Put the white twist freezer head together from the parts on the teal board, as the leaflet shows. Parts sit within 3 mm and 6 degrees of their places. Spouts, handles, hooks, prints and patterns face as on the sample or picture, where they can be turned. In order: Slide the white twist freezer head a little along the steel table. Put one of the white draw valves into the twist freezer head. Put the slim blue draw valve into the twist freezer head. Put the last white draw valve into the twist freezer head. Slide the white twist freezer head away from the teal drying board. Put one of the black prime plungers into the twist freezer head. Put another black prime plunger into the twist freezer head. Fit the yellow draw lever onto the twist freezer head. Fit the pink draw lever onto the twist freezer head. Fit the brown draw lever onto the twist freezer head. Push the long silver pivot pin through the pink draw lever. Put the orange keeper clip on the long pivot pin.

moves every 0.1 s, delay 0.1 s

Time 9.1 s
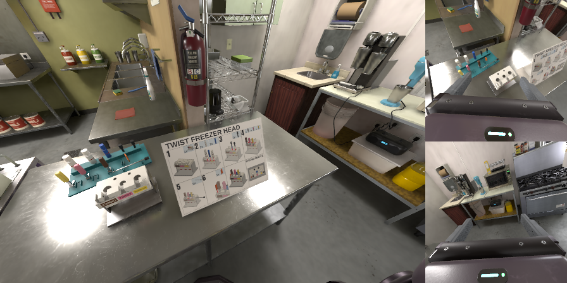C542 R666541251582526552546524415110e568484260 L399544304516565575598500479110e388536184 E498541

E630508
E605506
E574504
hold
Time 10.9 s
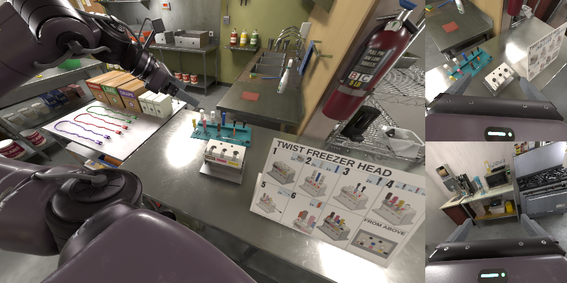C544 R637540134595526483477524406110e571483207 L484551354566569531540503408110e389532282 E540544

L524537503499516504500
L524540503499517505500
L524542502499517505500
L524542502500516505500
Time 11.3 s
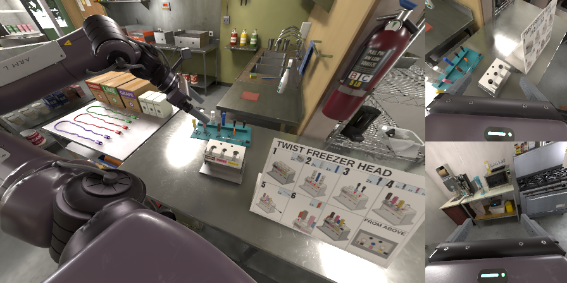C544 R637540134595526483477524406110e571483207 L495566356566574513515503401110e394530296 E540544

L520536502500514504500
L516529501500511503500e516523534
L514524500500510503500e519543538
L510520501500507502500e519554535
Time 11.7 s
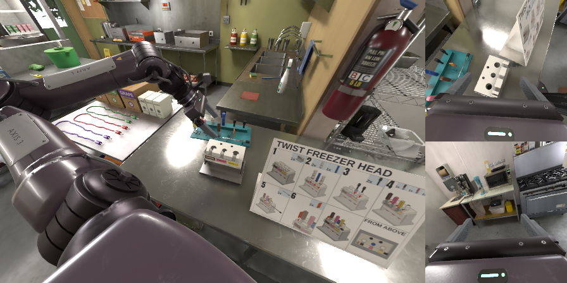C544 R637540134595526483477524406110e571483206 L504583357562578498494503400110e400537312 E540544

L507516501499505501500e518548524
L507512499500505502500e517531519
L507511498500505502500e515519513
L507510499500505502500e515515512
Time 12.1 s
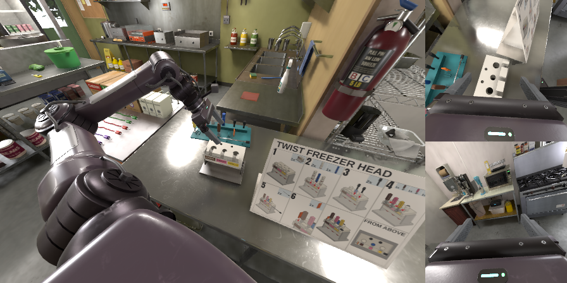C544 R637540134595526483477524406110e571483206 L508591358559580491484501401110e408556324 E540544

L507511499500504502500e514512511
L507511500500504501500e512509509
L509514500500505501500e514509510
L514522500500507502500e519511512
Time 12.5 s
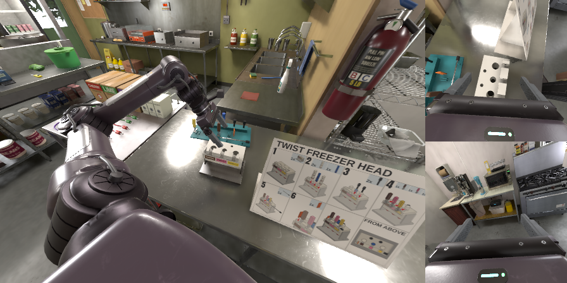C544 R637540134595526483477524406110e571483206 L512596358557581487477501403110e414560328 E540544

L516528500500506502500e519509512
L514527499500504502500e511504506
L509521497e504501502
L505514497e501498501
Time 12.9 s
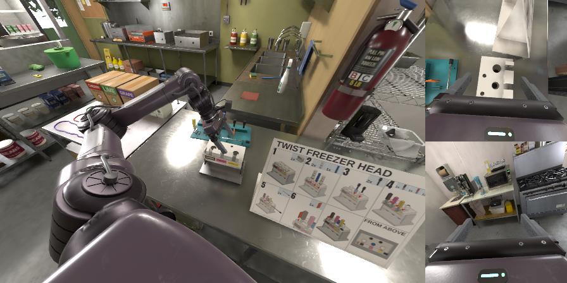C544 R637540134595526483477524406110e571483206 L518607358553583482468500405110e420563332 E540544

L502509498e500498500
L500504498e501502500
Le501503500
hold
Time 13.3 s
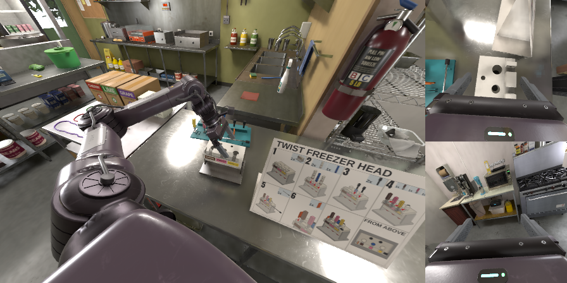C544 R637540134595526483477524406110e571483206 L520612358553583482468500405110e421564332 E540544

hold
hold
hold
L499498498
L498498498
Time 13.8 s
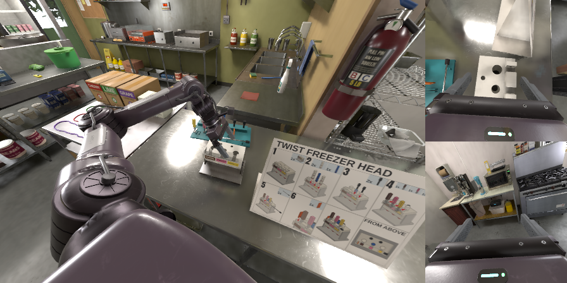C544 R637540134595526483477524406110e571483206 L520612358553583482468500405110e420563332 E540544

hold
hold
L502505498
L503511498
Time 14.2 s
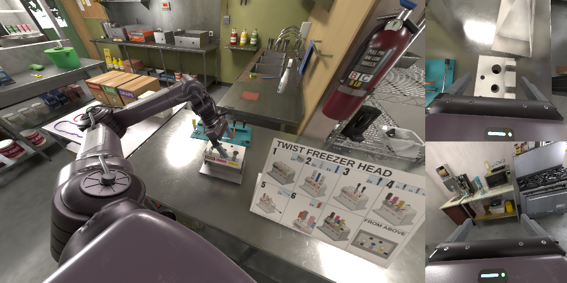C544 R637540134595526483477524406110e571483206 L519611358553583482468500405110e420563332 E540544

L504515498
L505516498
L505517497
L504516497
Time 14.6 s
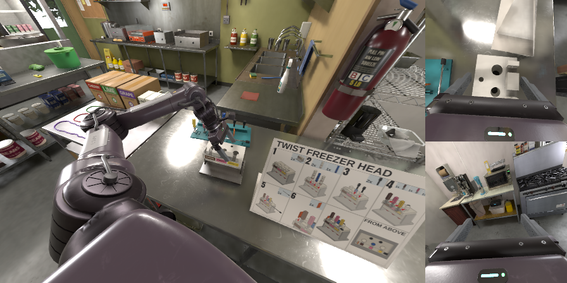C544 R637540134595526483477524406110e571483206 L521618357553583482468500405110e421566332 E540544

L503513497
L503509498501500499500
L501505499
hold
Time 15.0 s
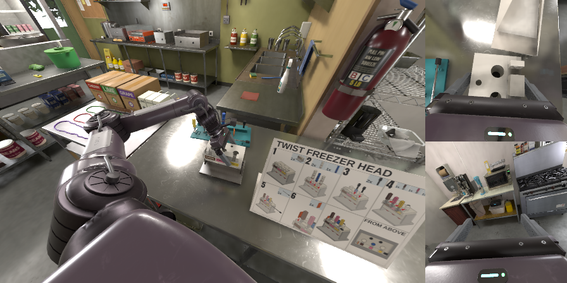C544 R637540134595526483477524406110e571483206 L523624356553583482468500405110e422567332 E540544

hold
hold
L500499499500500500460
L500499499500500500460
L500499499500500500460
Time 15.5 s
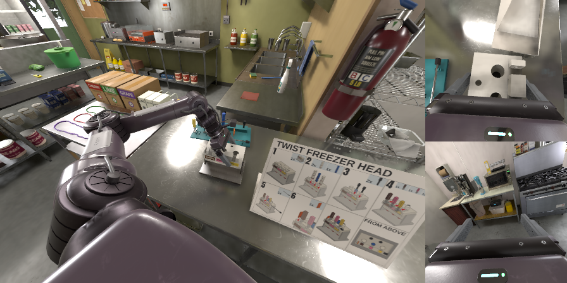C544 R637540134595526483477524406110e571483206 L523624357553583482468501405110e421567332 E540544

L499499499500500500460
L499499499500500500490
L499499499500500500490
L499499499500500500490
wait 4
L499499498500501500500
L499499497500502500500
L498499495500504500500
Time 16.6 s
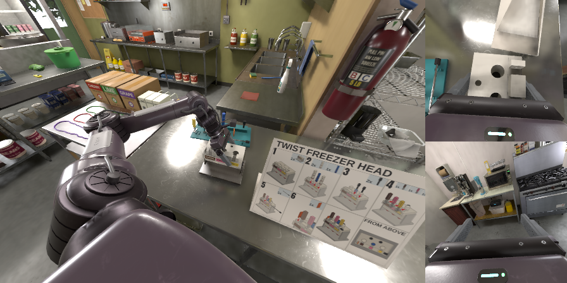C544 R637540134595526483477524406110e571483206 L523624356553583482468500405102e421567332 E540544

L497499492500507500500
L496499489500509500500
L494499486500511500500
L492499484500513500500
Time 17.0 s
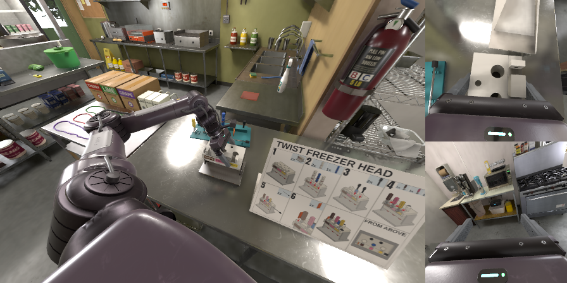C544 R637540134595526483477524406110e570483205 L522624354552583479462500407102e421567332 E540544

L491498484500513500500
L490498485500512500500
L489498487500511500500e502496502
L489497488500510500500e502495502
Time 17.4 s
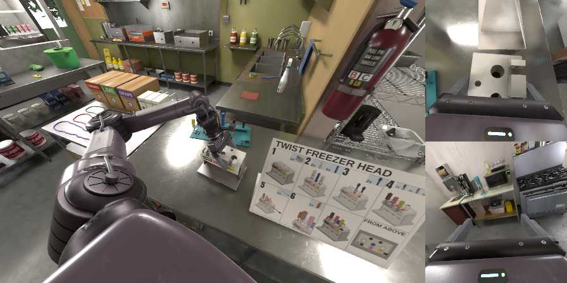C544 R637540133595526483477524406110e570483205 L520624349548583471448501415103e422567332 E540544

L488497490500509500500e502496502
L489497491500508500500e502496502
L490496493500507500500e503496503
L492496495500505500500e502496502
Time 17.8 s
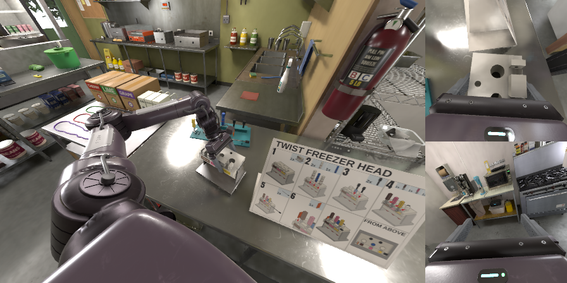C544 R637540133595526483477524406110e570483205 L518625345544583465437501422103e422565333 E540544

L493496497500503500500e501496501
Le502497502
hold
hold
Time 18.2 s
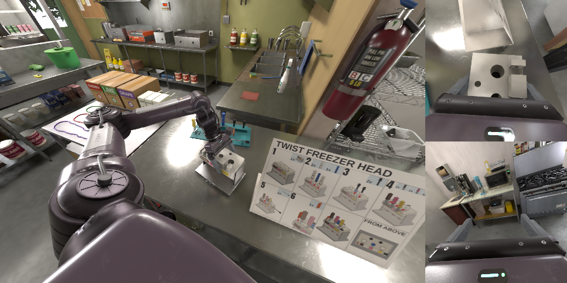C544 R637540134595526483477524406110e570483205 L517625345543583464435500424103e422564333 E540544

hold
L499499499
hold
hold
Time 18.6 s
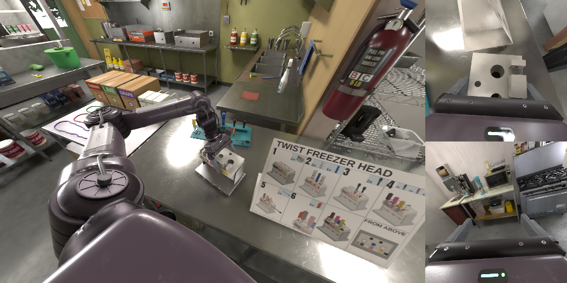C544 R637540134595526483477524406110e571483206 L517625345542583464434500424103e423564334 E540544

hold
L500499499500500500500
hold
hold
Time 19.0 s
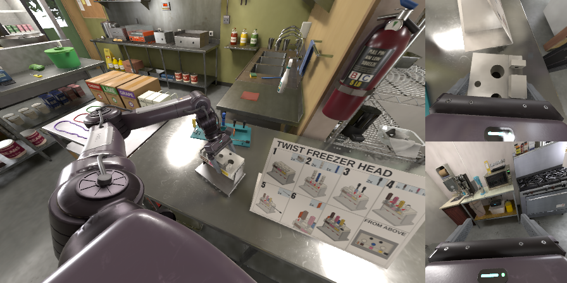C544 R637540134595526483477524406110e571483206 L517625345543583464435501424103e423564334 E540544

hold
L500499499500500500510
hold
hold
hold
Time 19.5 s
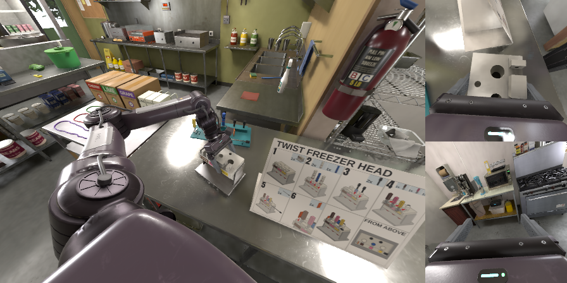C544 R637540134595526483477524406110e571483206 L517625345543583464434501424103e423564334 E540544

hold
L499494500
L497486502499499500500e499492500
L495478503e498488500
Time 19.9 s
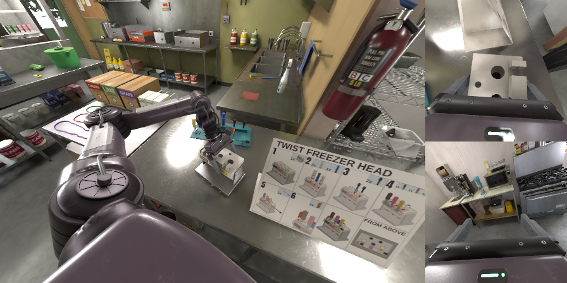C544 R637540134595526483477524406110e571483206 L517624345543583464434501424110e423564334 E540544

L495473502500499500500e498490500
L495473502500497500500e497492500
L496477503500494500500
L496485503500490500500
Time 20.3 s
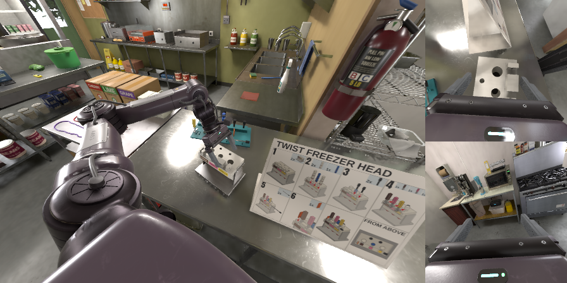C544 R637540134595526483477524406110e571483206 L515613347544583465438500422110e420558333 E540544

L496492503500486499500
L496496504501484498500
L496497505501482498500
L496497504500481498500
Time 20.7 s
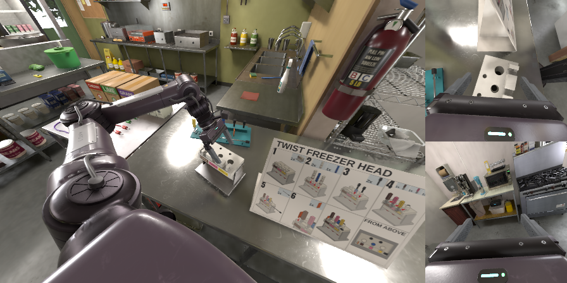C544 R637540134595526483477524406110e571483206 L514609348551582474453501412110e414556329 E540544

L496497504500481498500
L496497507501482499500
L496497509501482499500
L495497515501481498500
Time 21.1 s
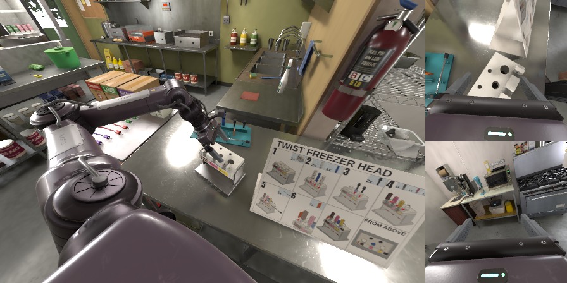C544 R637540134595526483477524406110e571483206 L512609351558581490480503402110e407553322 E540544

L495497522501481498500
L495497531501482498500
L494498539500482498500
L494498545500481498500
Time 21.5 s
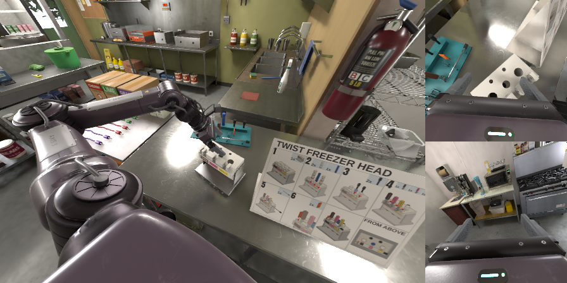C544 R637540134595526483477524406110e571483206 L510607361560580508508504400110e404551319 E540544

L494498550501481499500
L495497552501482499500
L494497552501482499500
L494497551501481499500
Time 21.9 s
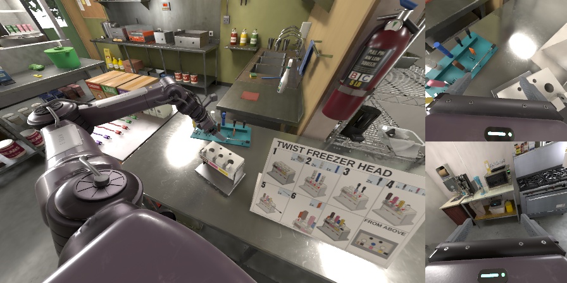C544 R637540134595526483477524406110e571483206 L508607386557578527539503408110e409554324 E540544

L494497550501481498500
L493498547502481498500
L493499543502481499500
L494499538501481499500e518504513
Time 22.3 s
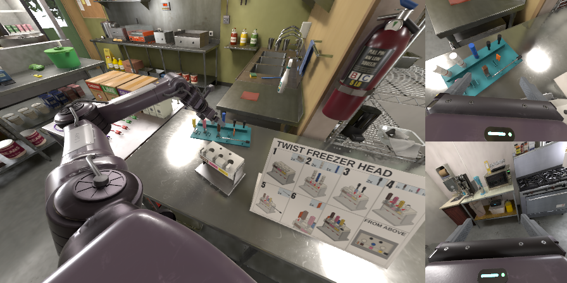C544 R637540134595526483477524406110e571483206 L505606405550576541561503421110e414557328 E540544

L494500534501481499500
L493500531501481499500
L493501528501482499500
L493501528501482499500
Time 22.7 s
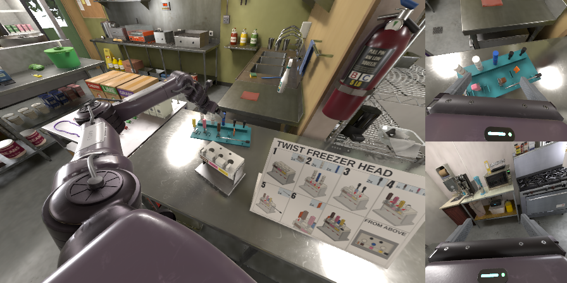C544 R637540134595526483477524406110e571483206 L502607421537576554581502441110e422559333 E540544

L494501527501481499500
L494504525501482499500
L495508524500484499500
L497514520500488499500
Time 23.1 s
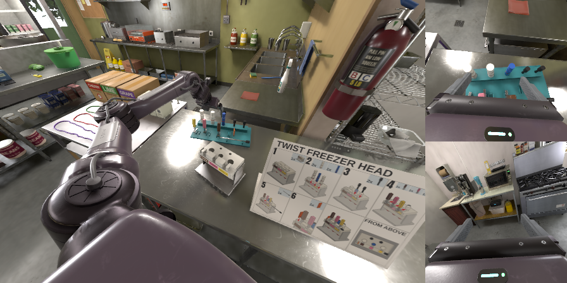C544 R637540134595526483477524406110e571483206 L500608434522575563594501465110e430561338 E540544

L499519514501494500500
L500519508501498500500
L500514504
L500507502
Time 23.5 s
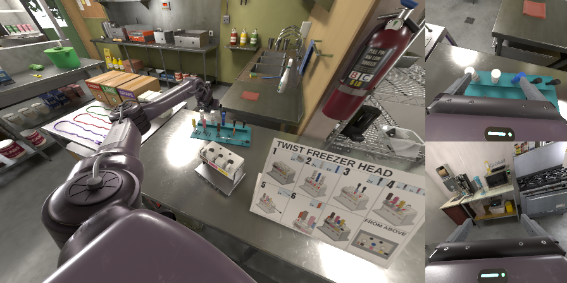C544 R637540134595526483477524406110e571483205 L499616441515575565597500477110e437564340 E540544

L500502500
hold
hold
hold
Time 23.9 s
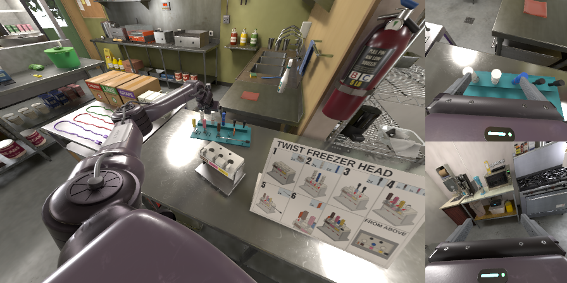C544 R637540134595526483477524406110e571483206 L499618442516574565597500476110e438565340 E540544

hold
L501504502500500500460
L502510506500500500460
L502515509500500500460
L502516511
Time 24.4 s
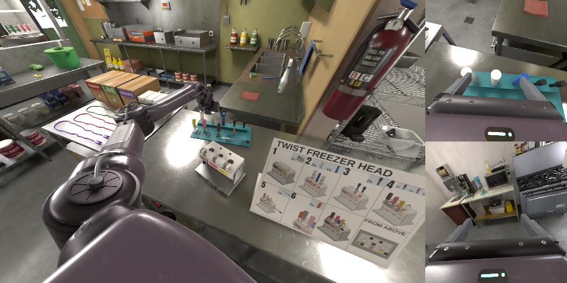C544 R637540134595526483477524406110e571483206 L500621444516574565597500476110e440566340 E540544

L502518508
L501519507498500498460
L501506505500500498462
hold
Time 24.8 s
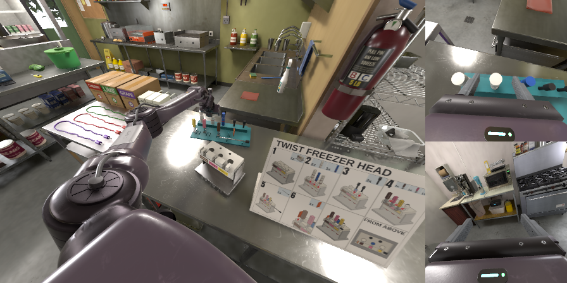C544 R637540134595526483477524406110e571483206 L501627448515575565597501477066e446568342 E540544

hold
hold
hold
hold
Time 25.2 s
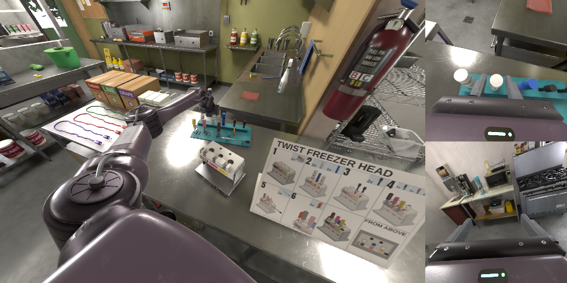C544 R637540134595526483477524406110e571483206 L501627448516574565597500476042e446568341 E540544

hold
hold
hold
hold
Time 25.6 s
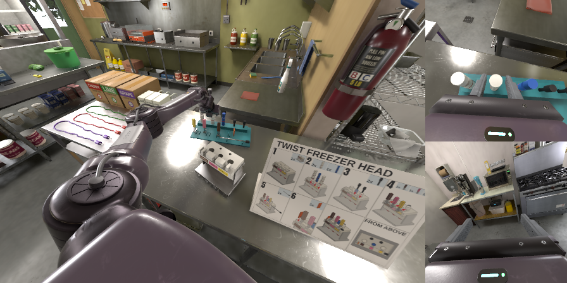C544 R637540134595526483477524406110e571483205 L501627448516574565597500476042e446568341 E540544

hold
hold
hold
hold
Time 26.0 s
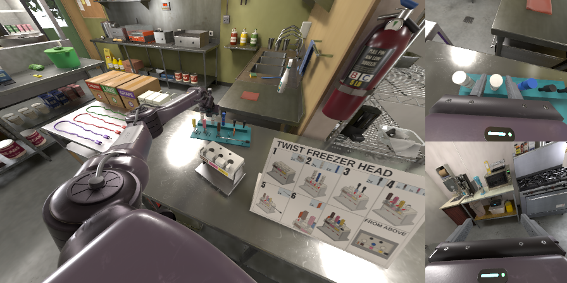C544 R637540134595526483477524406110e571483206 L501627448516574565597500477042e446568341 E540544

hold
hold
hold
hold
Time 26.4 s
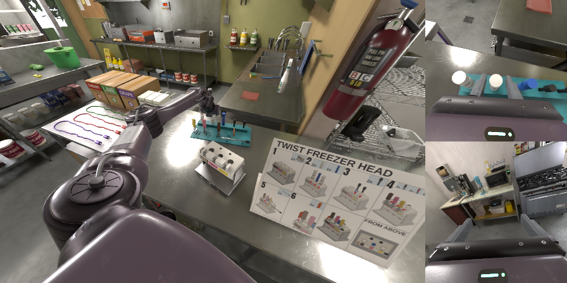C544 R637540134595526483477524406110e571483206 L501627448516574565597500476042e446568341 E540544

hold
hold
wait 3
L499499499500500500460
L499499499500500500460
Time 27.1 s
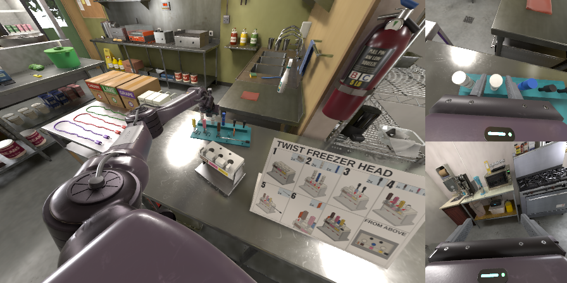C544 R637540134595526483477524406110e571483206 L501627448516574565597500477042e446568341 E540544

L500499498500500500460
hold
hold
L499498499500500500466
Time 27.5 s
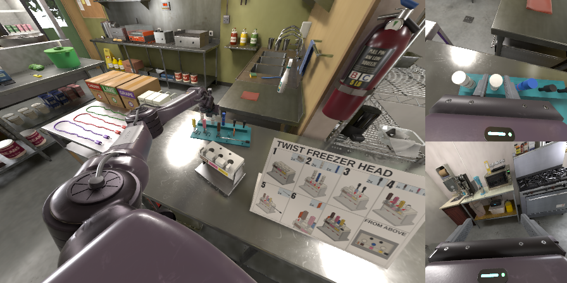C544 R637540134595526483477524406110e571483206 L501627448516574565597500477027e446568341 E540544

hold
hold
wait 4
L500492498
L500484498
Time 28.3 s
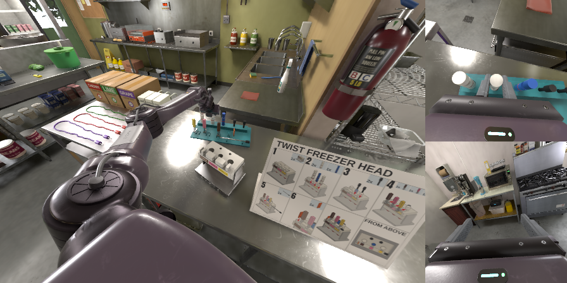C544 R637540134595526483477524406110e571483205 L501627448516574565597499476025e446568341 E540544

L500477498
L500473496
L502471489500502500500
L503471481500504500500
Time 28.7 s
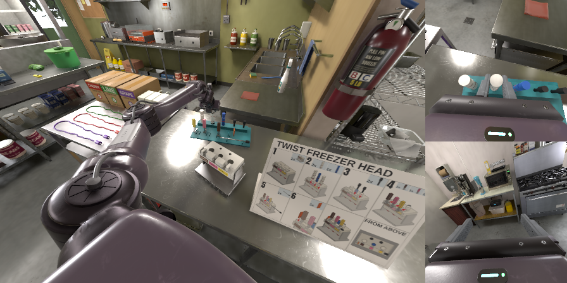C544 R637540134595526483477524406110e571483205 L501619448516574565597500476025e444565341 E540544

L505467472500506500500
L506465465500507500500
L507463462500507500500
L507463460500508500500
